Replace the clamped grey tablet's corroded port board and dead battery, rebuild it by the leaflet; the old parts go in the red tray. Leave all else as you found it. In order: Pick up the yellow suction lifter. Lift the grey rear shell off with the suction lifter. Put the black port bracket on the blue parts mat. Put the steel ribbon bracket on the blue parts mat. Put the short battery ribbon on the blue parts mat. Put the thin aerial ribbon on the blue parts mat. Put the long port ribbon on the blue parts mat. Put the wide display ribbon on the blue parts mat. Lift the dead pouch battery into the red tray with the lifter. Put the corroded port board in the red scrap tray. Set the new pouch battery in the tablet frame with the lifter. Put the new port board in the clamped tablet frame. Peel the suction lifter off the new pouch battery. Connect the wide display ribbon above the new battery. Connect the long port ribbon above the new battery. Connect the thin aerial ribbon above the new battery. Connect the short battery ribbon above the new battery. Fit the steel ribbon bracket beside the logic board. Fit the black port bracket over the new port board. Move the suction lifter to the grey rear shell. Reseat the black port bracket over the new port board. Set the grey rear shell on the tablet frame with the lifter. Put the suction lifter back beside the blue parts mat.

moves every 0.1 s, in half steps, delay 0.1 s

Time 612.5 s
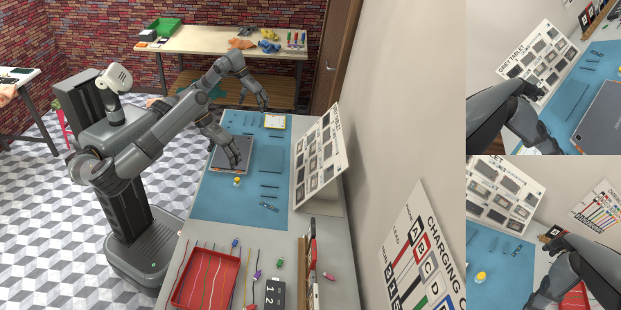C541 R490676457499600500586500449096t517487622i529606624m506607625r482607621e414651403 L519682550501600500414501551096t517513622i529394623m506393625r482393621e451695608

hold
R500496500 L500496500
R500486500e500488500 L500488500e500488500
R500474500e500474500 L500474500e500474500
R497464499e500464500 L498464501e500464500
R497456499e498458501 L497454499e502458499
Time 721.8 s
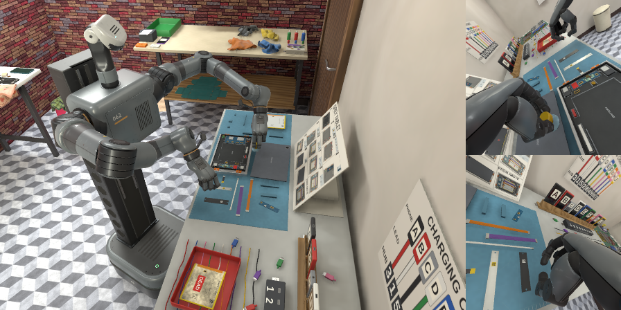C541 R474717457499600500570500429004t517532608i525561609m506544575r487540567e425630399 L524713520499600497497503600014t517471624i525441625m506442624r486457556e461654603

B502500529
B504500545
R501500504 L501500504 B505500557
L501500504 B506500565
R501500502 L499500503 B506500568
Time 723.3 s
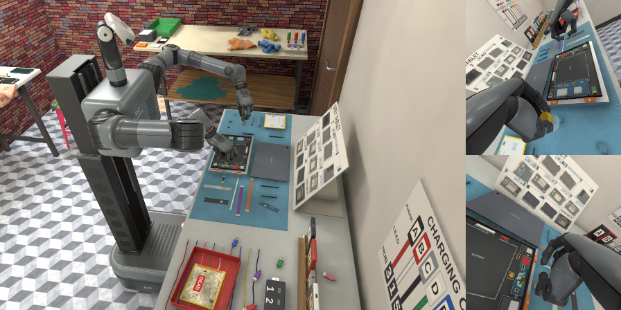C541 R489717497500600500593500463004t517532608i525561609m506544575r487540567e468630424 L510713575500600496457503590014t517471624i525441625m506442625r486457556e419654626

hold
hold
R500500500
hold
hold
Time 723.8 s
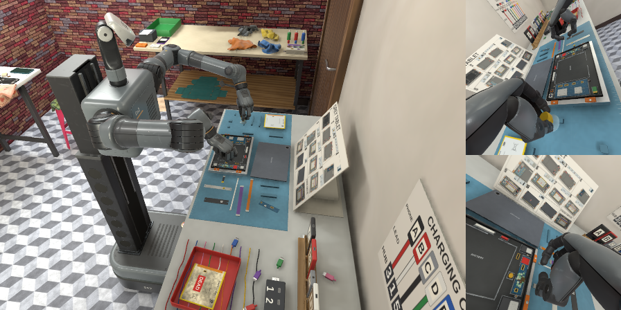C541 R489717497500600500593500463004t517532608i525561609m506544575r487540567e468630424 L510713575500600497457503590014t517471624i525441625m506442625r486457556e419654626

R498524508500496500500 L527502518
R497548517500494500500 L554504538
R497556514 L575508551500498500500
R500546507 L585510559t506462482i498525488m500516491
R499528503 L587508562500498500500t507458479i498527487m500518490
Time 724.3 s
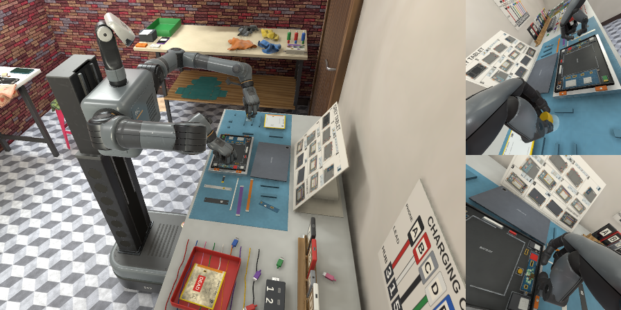C541 R489727500499600499594500465004t517532608i525561609m506544575r487540567e470637428 L523715584500600496457503590014t516471624i525441625m506442625r486457556e430662622

R498508501 L585506559t508454476i497529485m500520489
L586506561502498499500
L581510557
L560524540
L533536521
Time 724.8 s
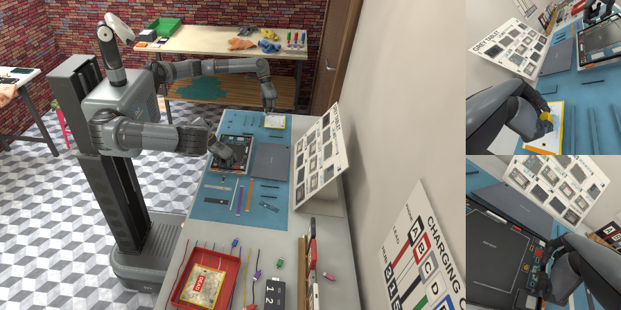C541 R489729500500600500594500465004t517532608i525561609m506544575r487540567e470638429 L545717600500600496456504590014t517471624i525441625m506442625r486457556e452668610

L512526511
L501506504502498499500t507456478i497528486m500519490
Lt506460481i498526487m500517491
Lt505466486i498523490m500514493
Lt506466486
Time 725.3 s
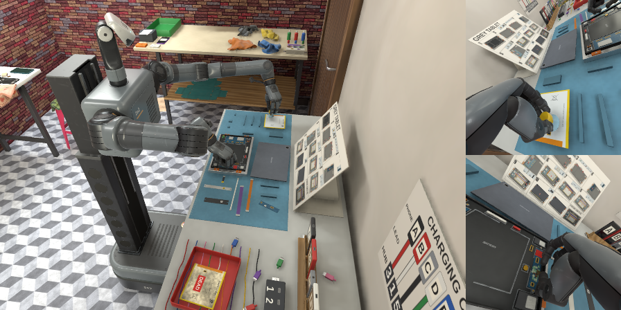C541 R489729500500600500594500465004t517532608i525561609m506544575r487540567e470638429 L548722602500600496455503589014t516471624i525441625m506442625r486457556e454668608

hold
L502500499
hold
hold
hold
